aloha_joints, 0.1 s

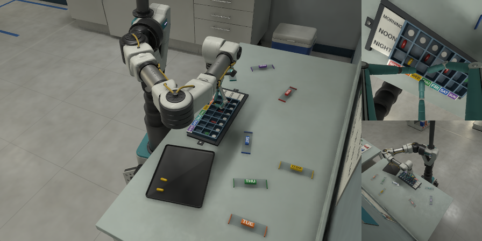R joints 93 51 -88 132 -91 91 0, 341 -127 876, 0 0 -100, -16 -99 0, 31, tips 0 -21 168, 19 11 168, -19 11 168. Torso joints 283. Base. Camera 588 -1121 1744, -28 68 -68, 95 32 -7
[1.623, 0.891, -1.532, 2.300, -1.586, 1.593, -0.002, 0.18, 0.000, -0.021, 0.168, 0.019, 0.011, 0.168, -0.019, 0.011, 0.168, 0.283, 0.000, 0.000, 0.000]

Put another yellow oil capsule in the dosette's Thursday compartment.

[1.624, 1.157, -1.506, 2.368, -1.561, 1.603, -0.209, 0.16, 0.000, -0.020, 0.168, 0.018, 0.010, 0.168, -0.018, 0.011, 0.168, 0.283, 0.000, 0.000, 0.000]
